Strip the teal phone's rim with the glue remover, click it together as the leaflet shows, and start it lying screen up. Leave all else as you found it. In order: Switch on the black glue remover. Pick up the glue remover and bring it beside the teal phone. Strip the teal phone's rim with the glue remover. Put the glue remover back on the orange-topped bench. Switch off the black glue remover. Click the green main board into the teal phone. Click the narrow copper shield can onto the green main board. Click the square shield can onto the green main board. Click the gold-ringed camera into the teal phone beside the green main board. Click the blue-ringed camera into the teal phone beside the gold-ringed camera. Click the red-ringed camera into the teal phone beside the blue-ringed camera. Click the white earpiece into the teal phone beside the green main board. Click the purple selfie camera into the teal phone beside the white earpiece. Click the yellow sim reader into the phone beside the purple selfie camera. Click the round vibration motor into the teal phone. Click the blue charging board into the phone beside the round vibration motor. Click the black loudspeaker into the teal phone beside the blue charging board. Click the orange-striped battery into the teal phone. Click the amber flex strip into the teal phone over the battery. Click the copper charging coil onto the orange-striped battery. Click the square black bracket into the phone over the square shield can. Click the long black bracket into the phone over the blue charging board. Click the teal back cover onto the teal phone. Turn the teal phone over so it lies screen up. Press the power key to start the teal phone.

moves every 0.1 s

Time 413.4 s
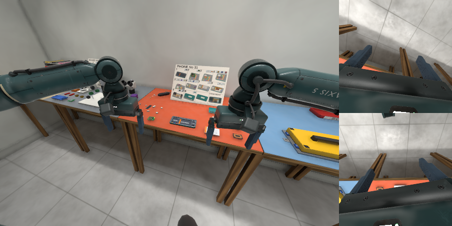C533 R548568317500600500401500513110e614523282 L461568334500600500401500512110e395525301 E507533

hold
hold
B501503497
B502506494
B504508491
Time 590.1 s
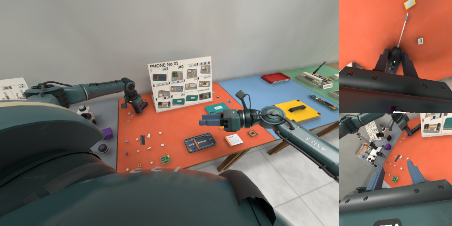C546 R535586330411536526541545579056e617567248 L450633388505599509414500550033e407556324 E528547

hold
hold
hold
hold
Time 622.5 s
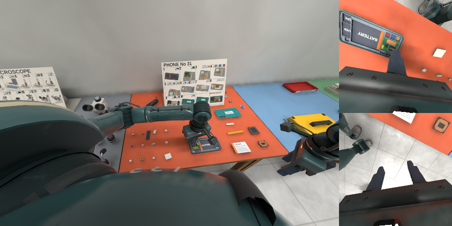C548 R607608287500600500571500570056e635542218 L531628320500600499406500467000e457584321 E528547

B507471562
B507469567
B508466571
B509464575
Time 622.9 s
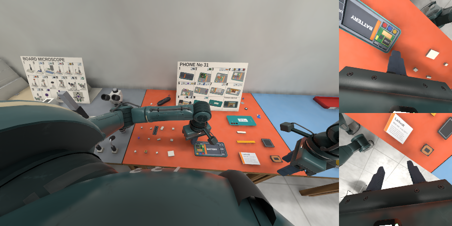C547 R607608291500600500571500571056e635541223 L530628324500600499406500466000e456584324 E528547

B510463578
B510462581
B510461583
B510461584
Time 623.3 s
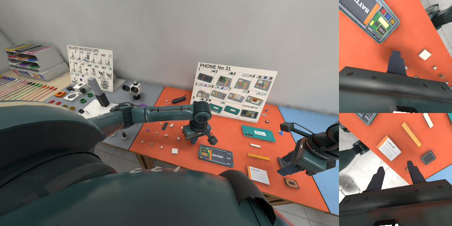C548 R604611287500600500570500571056e633544219 L527630319500600499406500466000e453586320 E528547

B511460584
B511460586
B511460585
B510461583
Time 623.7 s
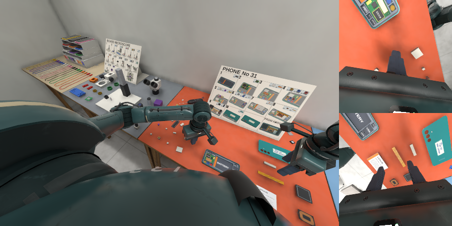C546 R606607291500600500571500571056e635541223 L530627323500600499406500466000e456583324 E528547

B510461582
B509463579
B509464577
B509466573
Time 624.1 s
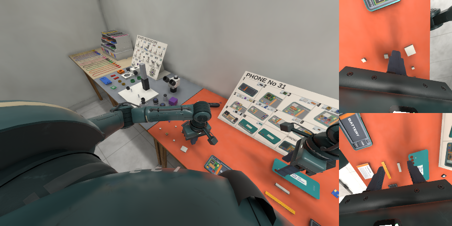C546 R609608291500600500571500570056e637541223 L533628324500600499406500467000e459584325 E528547

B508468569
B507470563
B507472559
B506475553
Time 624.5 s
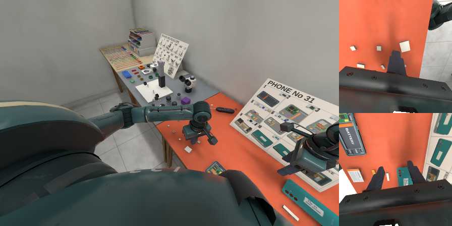C547 R605609291500600500570500571056e634542223 L529629323500600499406500466000e455585323 E528547

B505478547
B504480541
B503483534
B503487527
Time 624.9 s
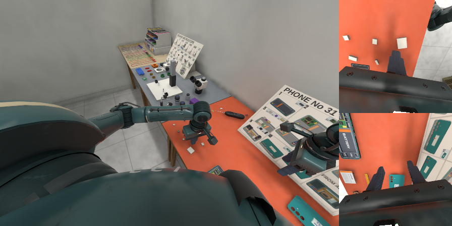C547 R603610288500600500572500569056e630544219 L527630322500600499405500468000e453586324 E528547

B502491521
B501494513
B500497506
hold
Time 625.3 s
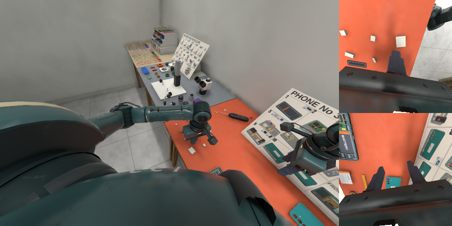C547 R603609286500600500573500568056e630542217 L528629321500600499405500469000e454585324 E528547

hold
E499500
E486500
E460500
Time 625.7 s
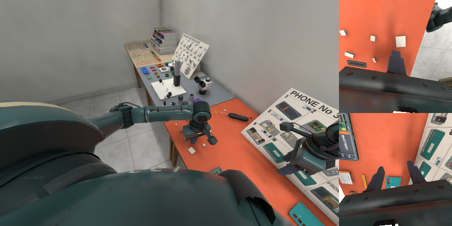C547 R603609286500600500573500568056e630542217 L528629321500600499405500469000e454585324 E528547

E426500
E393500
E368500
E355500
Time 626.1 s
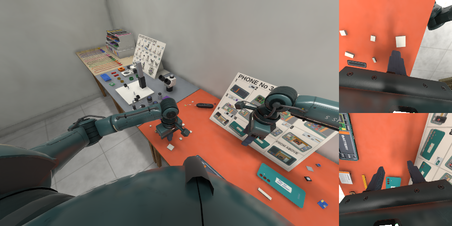C547 R581609315500600500548500588056e628542258 L499629325500600499419500441000e428585305 E506547

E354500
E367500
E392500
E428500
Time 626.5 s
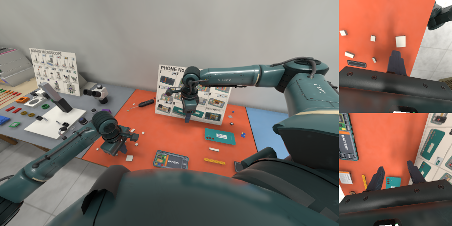C547 R522609345500600500491500600056e593543323 L448629307501600499466500406000e400585251 E473547

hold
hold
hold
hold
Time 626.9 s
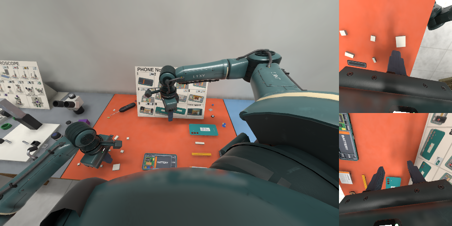C547 R499608347500600500474500596056e572542338 L433628296501600500483500401000e395584232 E466547

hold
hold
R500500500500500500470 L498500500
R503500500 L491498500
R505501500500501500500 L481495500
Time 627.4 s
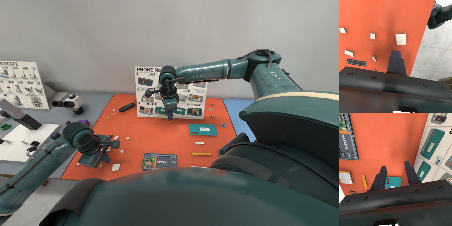C547 R499608347500600500473500596039e572542338 L430627296501600500483500401000e395584232 E466547

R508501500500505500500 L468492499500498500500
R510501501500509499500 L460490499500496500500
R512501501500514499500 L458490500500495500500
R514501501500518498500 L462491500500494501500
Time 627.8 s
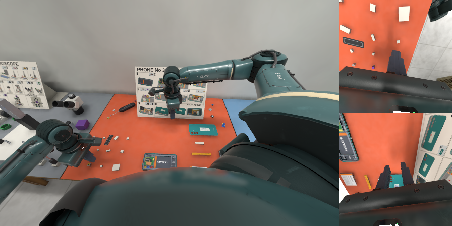C547 R503609347501600500489500599026e576542336 L414623296501600500489500401000e389580227 E466547

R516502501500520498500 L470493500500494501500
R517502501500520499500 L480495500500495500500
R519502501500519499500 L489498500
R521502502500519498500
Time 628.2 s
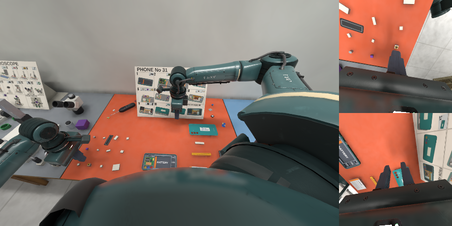C547 R511609348503600499517501599026e581542334 L407622296501600500494500400000e387577224 E466547

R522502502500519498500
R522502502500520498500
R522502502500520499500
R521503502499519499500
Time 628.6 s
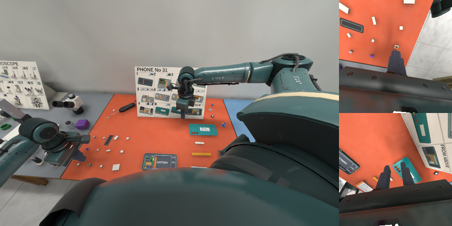C547 R520610348504600498544500590026e588542330 L407622296501600500494500400000e387577224 E466547

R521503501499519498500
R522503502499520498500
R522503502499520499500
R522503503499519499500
